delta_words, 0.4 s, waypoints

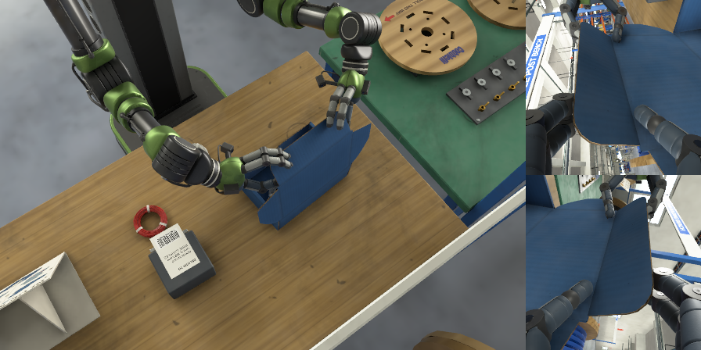R 44 969 447, 99 8 14, 4 -97 25, 43, tips 0 -31 145, 12 30 147, -12 29 147. L 169 969 550, -32 8 -94, 26 97 -1, 43, tips 0 31 145, 12 -30 146, -12 -29 147. Base. Camera 1217, 0 91 41, 100 0 0

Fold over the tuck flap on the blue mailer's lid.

R left 9 down 26 away 17 tipnear 40 cw 3 tipleft 1 close 2t500501500i500497500m500500500 L left 16 down 26 away 12 tipnear 6 ccw 3 tipright 39 close 2t500499500i500502500m500500500 B500500500
